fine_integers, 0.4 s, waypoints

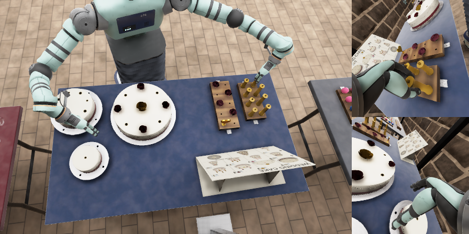R 550 -362 195, -7 11 -99, 81 59 1, 81, tips 13 -10 103, 18 89 104, 3 90 105. L 546 540 109, 0 0 -100, -50 86 0, 25, tips 13 -20 105, 18 -57 105, 3 -58 105. Base. Camera 991 -172 1117, -35 19 -92, 37 93 5
55015,-36189,19472,-13679,-27027,-939,8060,1274,-1040,10329,1782,8902,10427,341,8965,10527,54559,53970,10872,8200,-30308,20,2497,1274,-2011,10460,1764,-5736,10526,299,-5801,10533,0,0,0

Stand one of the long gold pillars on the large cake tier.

55006,-36215,19463,-13679,-27025,-946,8060,1258,-1031,10331,1785,8896,10429,337,8961,10529,54552,53879,10849,8190,-30313,-13,1080,1281,-2733,10464,1764,-4947,10530,300,-5009,10536,-13,-1,3
